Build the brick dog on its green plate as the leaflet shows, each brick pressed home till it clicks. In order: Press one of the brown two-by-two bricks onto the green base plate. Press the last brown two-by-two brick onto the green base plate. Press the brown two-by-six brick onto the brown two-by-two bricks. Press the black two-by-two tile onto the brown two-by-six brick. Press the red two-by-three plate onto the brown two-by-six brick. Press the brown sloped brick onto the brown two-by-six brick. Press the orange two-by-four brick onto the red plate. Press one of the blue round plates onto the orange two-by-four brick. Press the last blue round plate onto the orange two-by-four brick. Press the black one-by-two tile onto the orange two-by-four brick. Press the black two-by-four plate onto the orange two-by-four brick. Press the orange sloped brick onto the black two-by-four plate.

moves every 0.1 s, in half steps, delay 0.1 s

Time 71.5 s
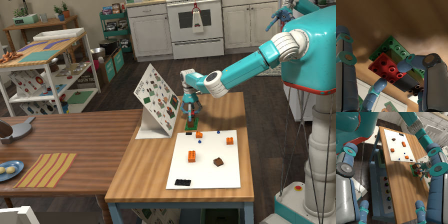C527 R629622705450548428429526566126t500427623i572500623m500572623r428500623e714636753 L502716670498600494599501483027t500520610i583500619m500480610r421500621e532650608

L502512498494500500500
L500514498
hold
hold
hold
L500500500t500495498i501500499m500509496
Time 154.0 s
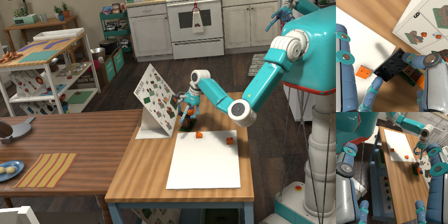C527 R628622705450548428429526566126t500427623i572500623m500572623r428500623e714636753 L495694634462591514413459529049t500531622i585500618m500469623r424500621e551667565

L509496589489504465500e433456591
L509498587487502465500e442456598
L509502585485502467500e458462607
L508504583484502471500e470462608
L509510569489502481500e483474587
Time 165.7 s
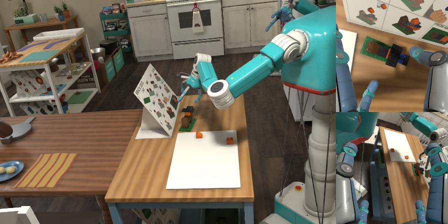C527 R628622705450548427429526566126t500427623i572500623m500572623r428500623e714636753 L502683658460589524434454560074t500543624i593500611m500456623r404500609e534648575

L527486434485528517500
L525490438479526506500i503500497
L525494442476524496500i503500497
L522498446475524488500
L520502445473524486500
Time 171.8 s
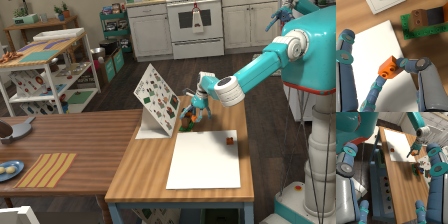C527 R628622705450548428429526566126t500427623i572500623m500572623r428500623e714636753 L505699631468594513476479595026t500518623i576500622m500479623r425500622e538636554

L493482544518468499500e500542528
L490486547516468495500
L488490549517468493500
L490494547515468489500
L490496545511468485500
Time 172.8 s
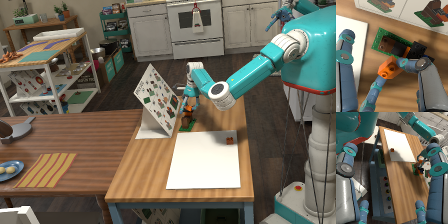C527 R628622705450548428429526566126t500427623i572500623m500572623r428500623e714636753 L500696655481598511422478559026t500518623i576500622m500479623r425500622e534652580

L493496534488474475500
L491496535488474477500
L491498539491474485500
L493500540495476492500
L496508524498486498500
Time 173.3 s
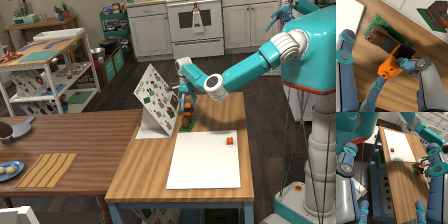C527 R628622705450548428429526566126t500427623i572500623m500572623r428500623e714636753 L498696665499600499408500539026t500518623i576500622m500479623r425500622e532651601

L498516506
L500516498
L502508498500500500500
L502502500
hold
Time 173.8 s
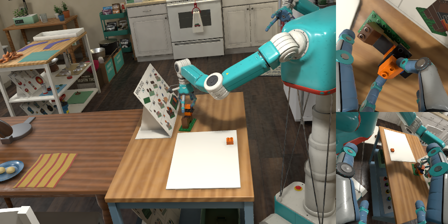C527 R628622705450548428429526566126t500427623i572500623m500572623r428500623e714636753 L498700667500600498407501536026t500518623i576500622m500479623r425500622e532651605

hold
L500496498
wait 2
L498498500500498500500t500475484m500537473
L496500500502494498500t500473482m500539470
L496502502502494498500
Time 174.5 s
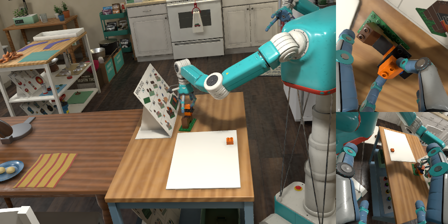C527 R628622705450548428429526566126t500427623i572500623m500572623r428500623e714636753 L497700668500600498406501535025t500518623i576500622m500480623r425500622e532651606

L498502500
L500508500
L500522498
L500528498
L502522498
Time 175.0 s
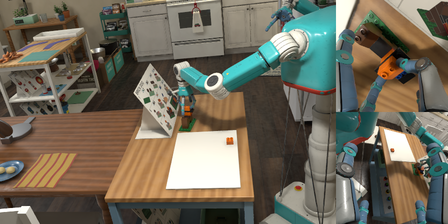C527 R629622705450548428429526566126t500427623i572500623m500572623r428500623e714636753 L496703668501600499405501533025t500517622i576500622m500479622r425500622e533652606

L502520498
L502520498
L502522498
hold
L502522498t500473482m500538472
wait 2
L500502498t500486492m500523489
L502504498t500501500m500501500
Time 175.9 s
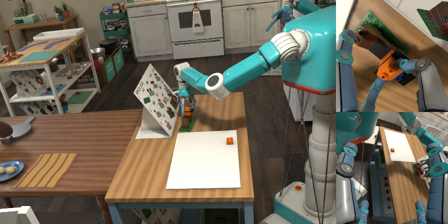C527 R629622705450548428429526566126t500427623i572500623m500572623r428500623e714636753 L496704668500600500405500533025t500517622i576500622m500479622r425500622e533653607

L502506498t500501500m500499500
Lt500503500m500498500
Lt500503500m500498500
L502502498t500504500m500497500
L502484498t500504501m500496500
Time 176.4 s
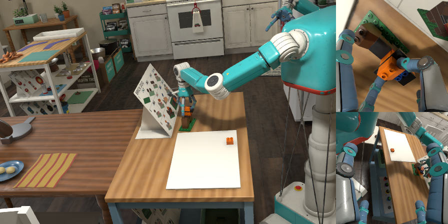C527 R629622705450548428429526566126t500427623i572500623m500572623r428500623e714636753 L496704668501600499405501533030t500520621i576500622m500477622r425500622e533652607

L502462496t500504501
L502440494504500506500t500503501i505500498m500499501r495500498
L505428488507500513500t500503501i512500493m500500501r487500493
L508430477512500521500i515500491m500500501r486500492
L509436465516500529500i513500491r487500491
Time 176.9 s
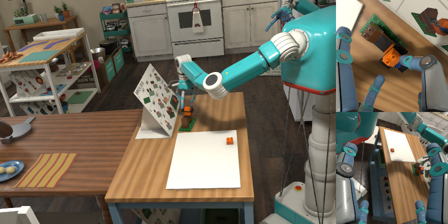C527 R628622705450548428429526566126t500427623i572500623m500572623r428500623e714636753 L497691666494600503406494533038t500525623i583500619m500474623r417500618e531649602

L514444455517500533500t500501500i509500493r490500493e505500412
L516452447517500533500t500501500r493500494e513502409
L516458443518500531500i506500495
L516460443518500531500
L516462443516500531500
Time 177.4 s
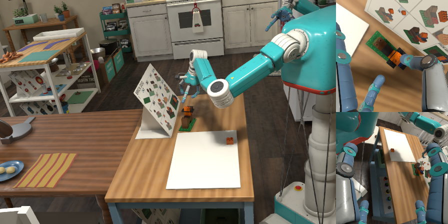C527 R628622705450548427429526566126t500427623i572500623m500572623r428500623e714636753 L500678654464591519413460529040t500526623i593500612m500473623r405500609e533648578

L514466451514500527500i502500498r499500499
L508480471509500517500
hold
hold
L500498500
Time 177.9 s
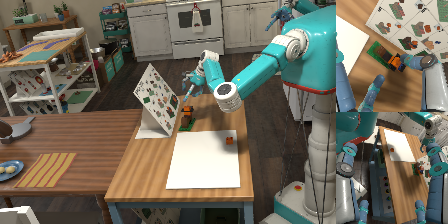C527 R628622705450548428429526566126t500427623i572500623m500572623r428500623e714636753 L502672646450582526421444524040t500527623i596500609m500473623r404500608e538646562

hold
hold
hold
hold
hold
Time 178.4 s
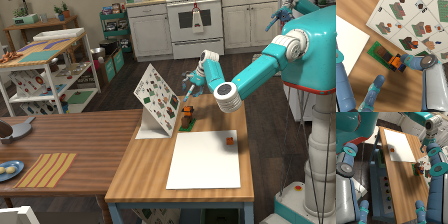C527 R628622705450548428429526566126t500427623i572500623m500572623r428500623e714636753 L502672646450583526421444525040t500527623i596500609m500473623r404500608e538646563

hold
hold
hold
hold
hold
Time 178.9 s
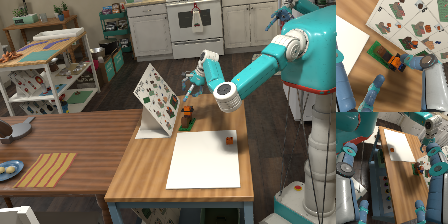C527 R628622705450548428429526566126t500427623i572500623m500572623r428500623e714636753 L502672646450583526421444525040t500527623i596500609m500473623r404500608e538646563

done
